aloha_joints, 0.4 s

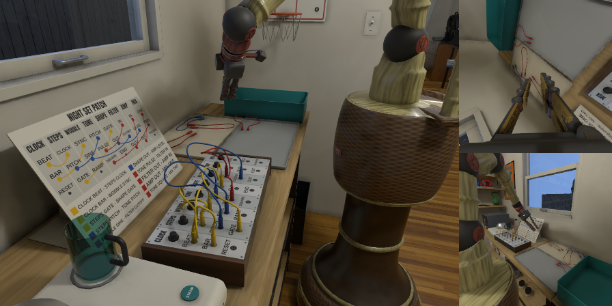R joints -20 9 51 69 -44 70 34, 620 22 1079, 7 -66 -75, -12 74 -67, 24. Torso joints 288. Base. Camera 687 1012 1318, -7 -90 -42, -100 8 0
[-0.344, 0.161, 0.887, 1.197, -0.762, 1.216, 0.595, 0.18, 0.288, 0.000, 0.000, 0.000]

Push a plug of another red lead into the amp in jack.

[-0.092, 0.276, 0.834, 1.022, -0.510, 1.211, 0.992, 0.18, 0.288, 0.000, 0.000, 0.000]
